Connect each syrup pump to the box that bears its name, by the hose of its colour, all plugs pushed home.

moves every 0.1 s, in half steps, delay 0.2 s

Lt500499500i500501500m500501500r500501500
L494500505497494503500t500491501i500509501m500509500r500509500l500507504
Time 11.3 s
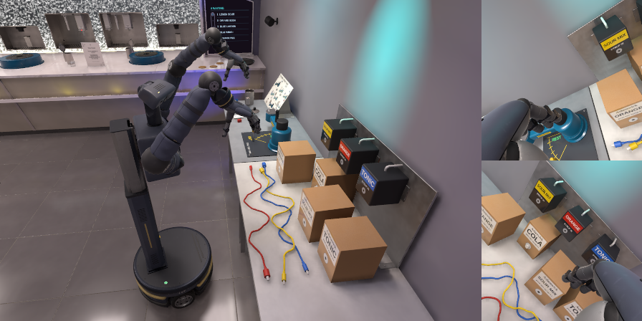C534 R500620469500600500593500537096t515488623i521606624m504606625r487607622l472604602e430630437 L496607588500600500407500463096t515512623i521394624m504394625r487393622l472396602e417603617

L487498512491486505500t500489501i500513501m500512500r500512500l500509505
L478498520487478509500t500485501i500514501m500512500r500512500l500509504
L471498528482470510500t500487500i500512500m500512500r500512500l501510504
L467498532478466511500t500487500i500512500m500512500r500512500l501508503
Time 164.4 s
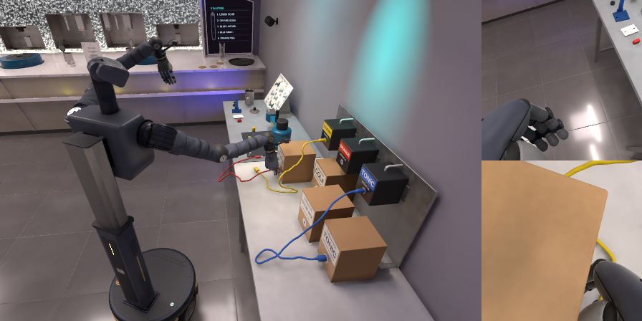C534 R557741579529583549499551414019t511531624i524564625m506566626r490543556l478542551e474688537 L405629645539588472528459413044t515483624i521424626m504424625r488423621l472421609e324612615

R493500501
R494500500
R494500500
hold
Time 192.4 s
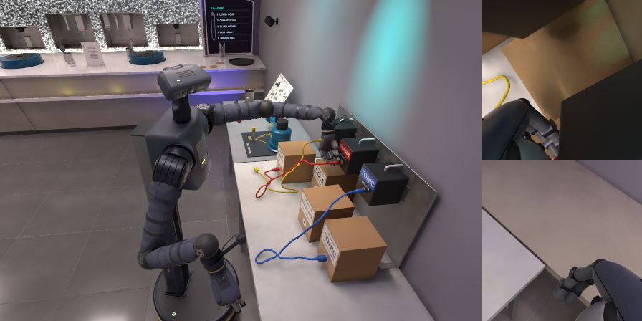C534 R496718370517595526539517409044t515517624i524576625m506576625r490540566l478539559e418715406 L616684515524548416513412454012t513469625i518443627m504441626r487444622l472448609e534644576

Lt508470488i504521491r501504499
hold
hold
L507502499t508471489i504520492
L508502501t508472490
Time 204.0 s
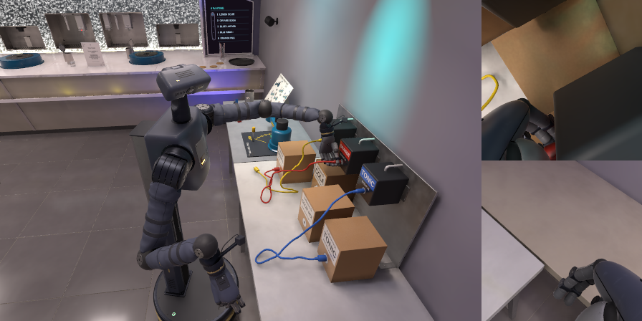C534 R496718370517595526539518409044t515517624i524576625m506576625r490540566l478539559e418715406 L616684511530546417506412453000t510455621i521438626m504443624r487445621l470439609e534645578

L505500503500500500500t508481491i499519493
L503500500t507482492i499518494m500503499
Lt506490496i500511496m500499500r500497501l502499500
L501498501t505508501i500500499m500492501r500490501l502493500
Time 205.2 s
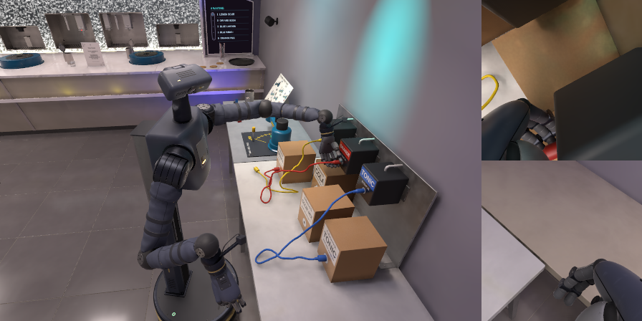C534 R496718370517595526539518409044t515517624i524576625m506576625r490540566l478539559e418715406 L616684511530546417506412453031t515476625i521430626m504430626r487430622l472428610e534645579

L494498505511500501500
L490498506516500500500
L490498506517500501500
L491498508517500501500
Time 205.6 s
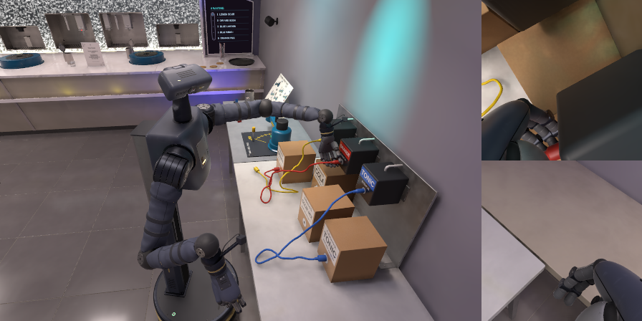C534 R496718370517595526539518409044t515517624i524576625m506576625r490540566l478539559e418715406 L615684512530551420506415448031t515476625i521430626m504430626r487430622l472428610e534644578

L494500505514500501500
L496500504510500502500
Le499490499
hold
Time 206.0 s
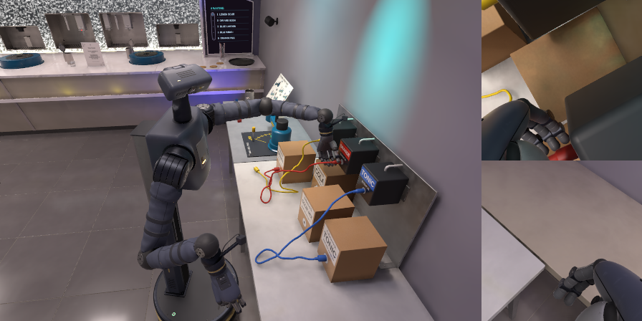C534 R496718370517595526539518409044t515517624i524576625m506576625r490540566l478539559e418715406 L613684513530560426507421438031t515476625i521430626m504430626r487430622l472428610e534641577

hold
Lt500495500i500505500m500505500r500505500l500504500
Lt500494500i500506500l500505500
Li500506500m500506500r500506500
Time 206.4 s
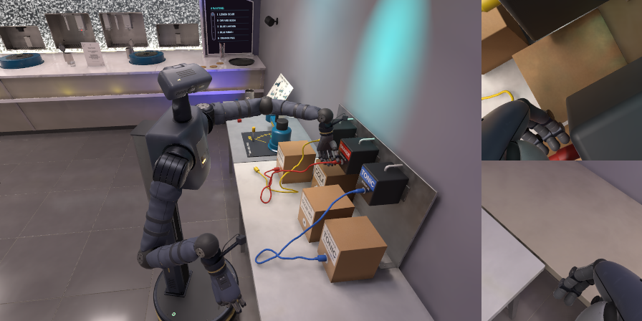C534 R496718370517595526539518409044t515517624i524576625m506576625r490540566l478539559e418714407 L613684513529561427507422438031t515476625i521430626m504431626r487430622l472428610e534640577

Lt500495500i500506500m500506500r500506500l500506500
Lt500496500i500501500m500506500r500506500l500506500
Lt500495500m500506500r500506500l500506500
Lt500495500m500501500r500506500l501506500
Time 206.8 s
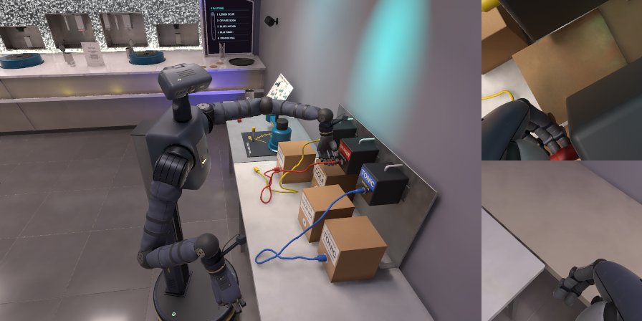C534 R496718370517595526539518409044t515517624i524576625m506576625r490540566l478539559e418714407 L613684513529561427507422438017t515469625i521437626m504438626r487437622l472434610e534640577

Lt500498499i500503499m500502499r500505500l501507499
Lt500490497i500508498m500504498r500505499l501507499
L500500500t501482493i500512497m501507497
Lt502477491i499513496m501508497
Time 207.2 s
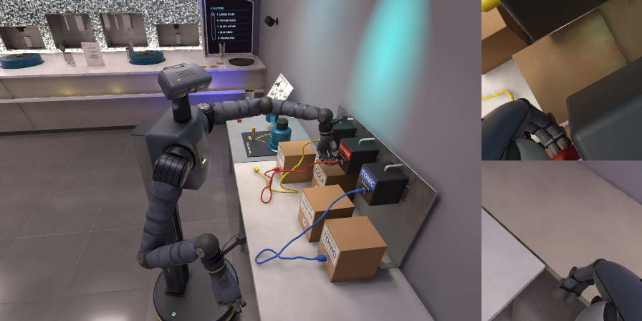C534 R496718370517595526539518409044t515517624i524576625m506576625r490540566l478539559e418714407 L613684513529561427507422438014t516468625i521437625m504440626r487443622l472440610e534640577

Li499512496
hold
Lt501478492
hold
Lt502474490i500514495m500507497
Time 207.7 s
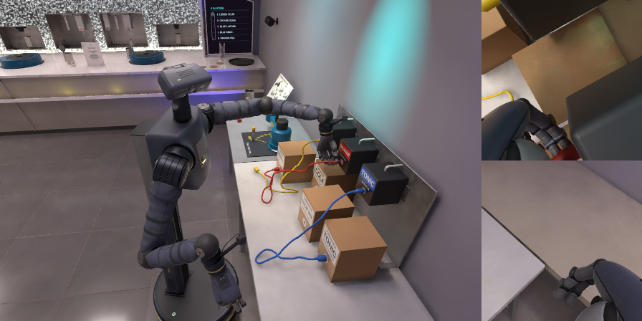C534 R496718370517595526539518409044t515517624i524576625m506576625r490540566l478539559e418714407 L613684513529561426507422438011t516466624i521439625m504442625r487445622l471442609e534640577

L503500500t503466484i499519493m500510496
L506498500t504464483i499519492m500510495
L508498501i499520492
L513498502m501511495r500502500l502503499
L515498502
L520496504t504464482r501503500
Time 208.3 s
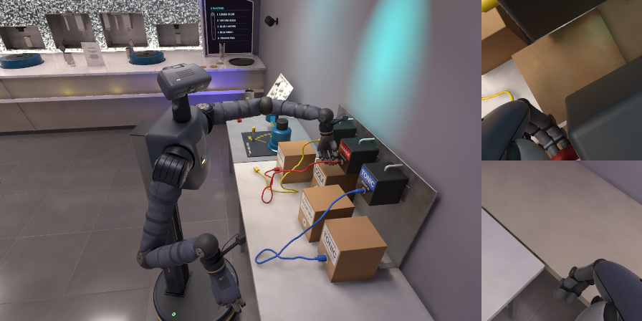C534 R496718370517595526539518409044t515517624i524576625m506576625r490540566l478539559e418714407 L613684513529561426507422438009t516466624i521440625m503443625r487445622l471442609e535640576

L521496506
L524496506
L525498504
L525498504
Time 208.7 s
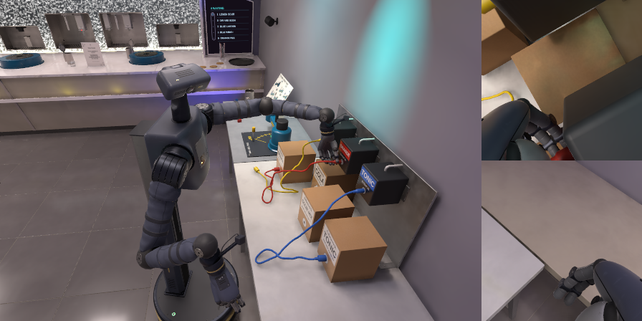C534 R495718370517595526539518409044t515517624i524576625m506576625r490540566l478539559e418714407 L614683513528562426507422438009t515465624i522439626m503442626r487446623l471442609e535640575

L527498506500498497500
hold
hold
hold
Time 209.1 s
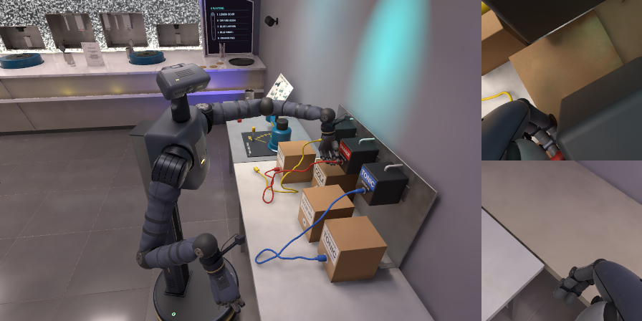C534 R496718370517595526539517409044t515517624i524576625m506576625r490540566l478539559e418714407 L615684513528562427507422437009t514465624i522439626m503442626r488446623l470442609e535640574

L511498504
L504500502
L499500501500500500500
L496500498
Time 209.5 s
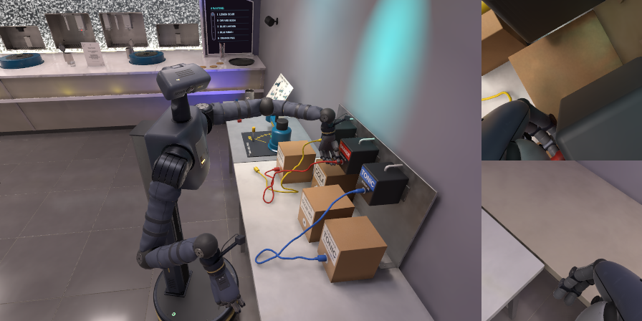C534 R496718370517595526539518409044t515517624i524576625m506576625r490540566l478539559e418714407 L615684513529562427507422437009t515465624i522439626m503442626r488445623l470442609e535640574

hold
hold
hold
hold
L496498498
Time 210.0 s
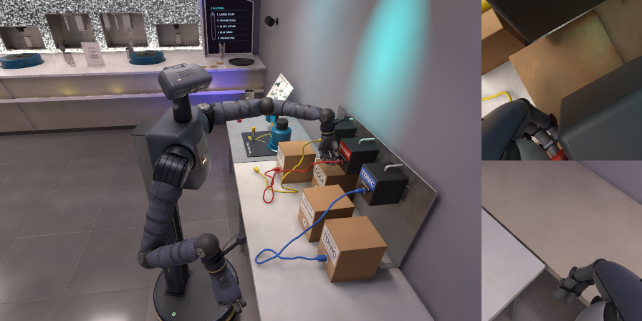C534 R496718370517595526539518409044t515517624i524576625m506576625r490540566l478539559e418714407 L615684513529562427507422437009t516465624i522439626m503443626r488446623l471442609e535640575

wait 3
Lt503468485i498519493m501509496r500501499l501501499
Lt501483494i498510497m501502498r500496499l501496500
Lt499501499i499498499m500493499r500489500l501492500
Lt499508500i499495499m500492499r500491499l501492500
Lt498510500i499495499m501491500r500490499l501492500
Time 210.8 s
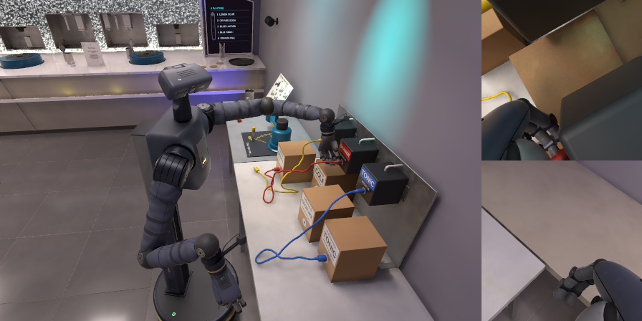C534 R496718370517595526539518409044t515517624i524576625m506576625r490540566l478539559e418714407 L615684513529562427507422437009t516465624i522439626m503443626r488445622l471440609e535640575

Li499496500m501495501r500495499
Lt499503500i500498500r500497500l500498500
Li500500501
L497496505t500506500i500494500m500494500r500494500l499494500
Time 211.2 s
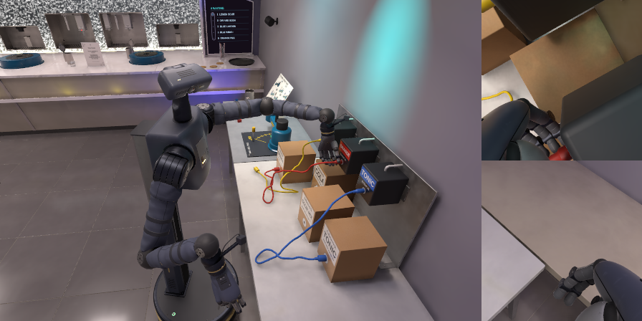C534 R496718370517595526539518409044t515517624i524576625m506576625r490540566l478539559e418714407 L614683513529562427507422437025t515473624i521433625m504433625r488433621l473430609e535640575

L491490511r500494500
L485482519
L476474524
L467464532501504501500
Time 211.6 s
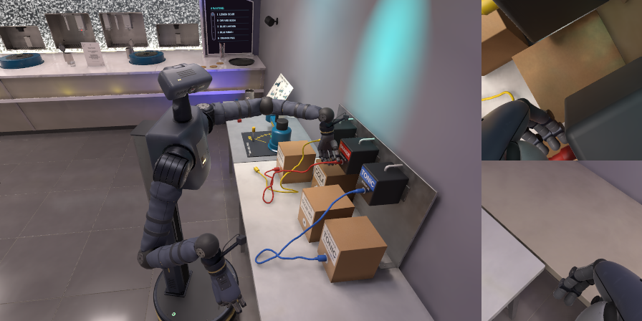C534 R496718370517595526539518409044t515517624i524576625m506576625r490540566l478539559e418714407 L613683514529562427507422437034t515478624i521428625m504428626r488428621l472426610e534640577

L458454537506508500500
L456440541510512499500t500503501i500497500m500497500r500497500l500497500e475466544
Re503504497 L458428546514518498500e477456534
L463418549518524500500r500497500
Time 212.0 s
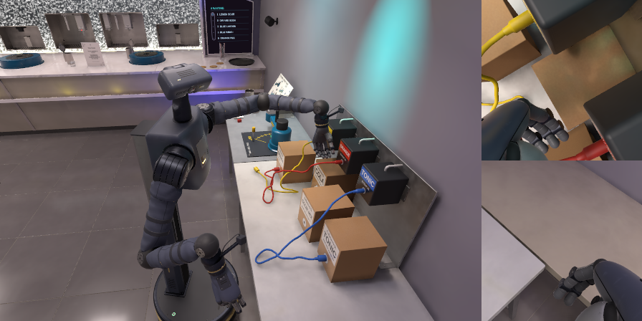C534 R496718370517595526539518409044t515517624i524576625m506576625r490540566l478539559e418714407 L607675520527563427505424436038t515480624i521426625m504427626r488426621l472424609e531637585

L470416553521528497500
L478414554523532496500
L482414556524532494500
L485414556523532490500
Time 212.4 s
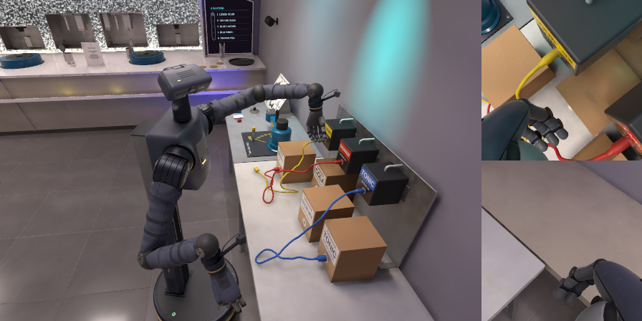C534 R496718370517595526539518409044t515517624i524576625m506576625r490540566l478539559e418715406 L598658531517572432493432427044t514483625i521424625m504424626r488423621l472421609e526628591

L487414554522532489500
L487420549520528490500e480458507
L489434542518522490500
L492452531512516492500
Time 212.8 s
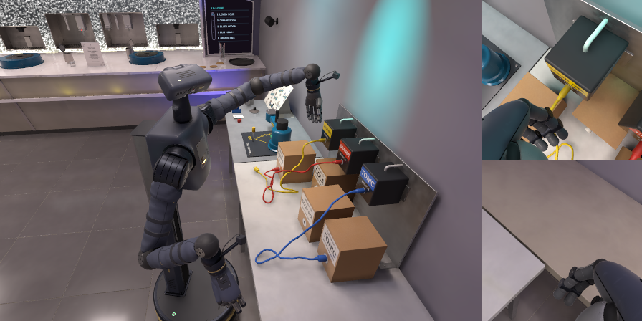C534 R496718370517595526539518409044t515517624i524576625m506576625r490540566l478539559e418715406 L594640544506582443470447421044t514483625i521423625m504424626r487423621l472421609e522619593

L496466522507512493500
L498480515504508496500
hold
L500498500
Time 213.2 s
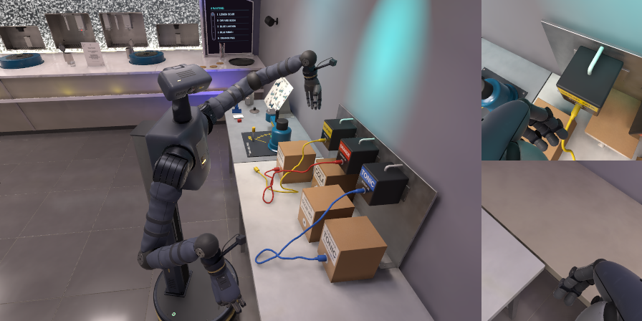C534 R496718370517595526539518409044t515517624i524576625m506576625r490540566l478539559e418715406 L592629551505587451456457421044t514483625i521423625m504424626r487423621l472421609e519614595

hold
L499500499501500499500
hold
L500500500500500500500
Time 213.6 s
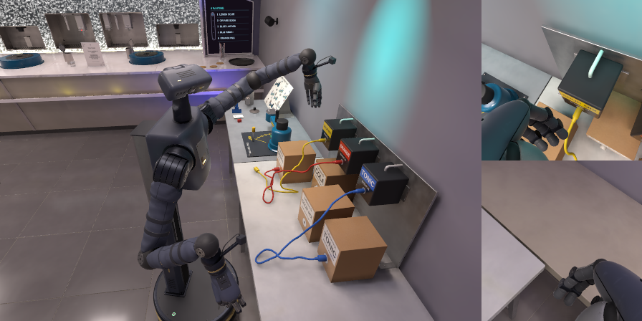C534 R496718370517595526539518409044t515517624i524576625m506576625r490540566l478539559e418715406 L592628552504587451455458421044t514483625i521423625m504424626r487423621l472421609e519613595

B497500504
L500500500 B489500514
B478499529
R494496502 L490496506 B467499544
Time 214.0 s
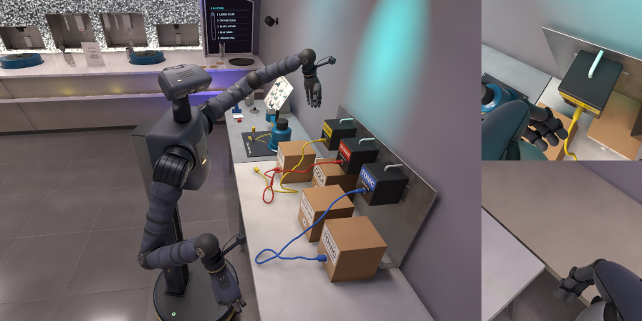C534 R496718371517595526539518410044t515517624i524576625m506576625r490540566l478539559e418715406 L591628553505587452455459421044t514483625i521423625m504424626r487423621l472421609e518613595

R491494505 L485494510 B457498556
R493496504 B450497565
R497498503 L491496502 B445496571
B443496572
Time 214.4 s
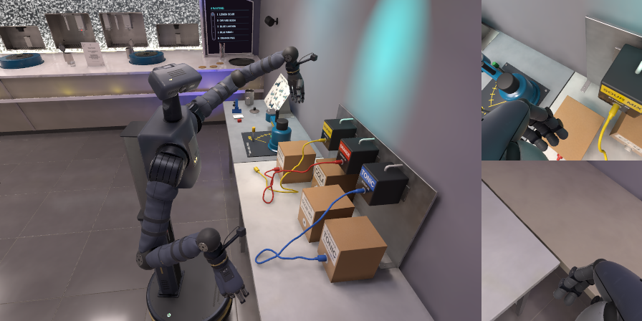C534 R498718380513595528549518415044t515517624i524576625m506576625r490540566l478539559e415715406 L571628572510588453465459416044t514483625i521423625m504424626r488423621l472421609e492613606

B445496570
B449497565
B454497556
B462498546
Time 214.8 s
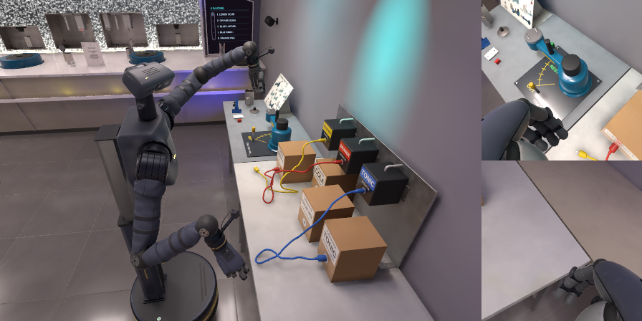C534 R496718399508595530567517427044t515517624i524576625m506576625r490540566l478539559e411715406 L525628602520587456483459410044t514483625i521423625m504424626r488423621l472421609e442614618

R503504497 L509502498 B473499533
B485499518
R507504499 L513504497 B496499508
R507502499 B501499509
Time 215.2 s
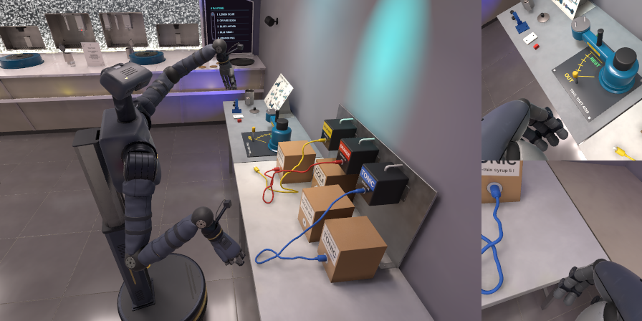C534 R492718410503595531576517438044t515517624i524576625m506576625r490540566l478539559e407715405 L491627615527587459496459409044t514483625i521423625m504424626r488423621l472421609e407614619

B501499519
L498500504 B500499532
R494496502 B500499542
L490498504 B500499552
